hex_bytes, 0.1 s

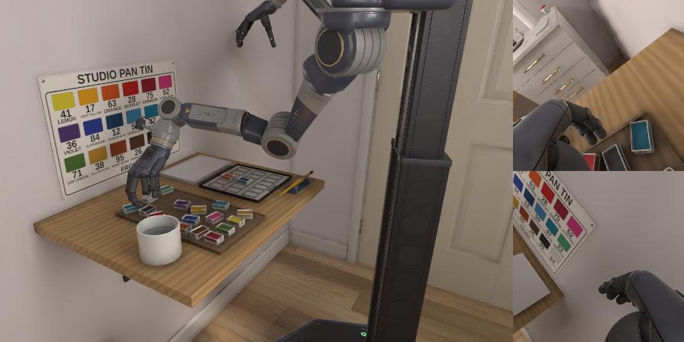R -1 86 1371, 0 100 0, -98 0 18, 96, tips 15 -12 123, 21 106 124, 4 106 125, -13 107 122, -28 104 102. L -290 441 907, -1 100 -2, 50 2 87, 44, tips 15 -17 124, 24 -76 125, 7 -76 125, -10 -40 66, -21 -39 60. Base. Camera 495, 0 37 93, 100 0 0

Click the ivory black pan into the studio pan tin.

8008008008008008000008008008008008008008008008008008008008008008007F980C8568008008008AF800800800800800800800800800800800800800800800800800800
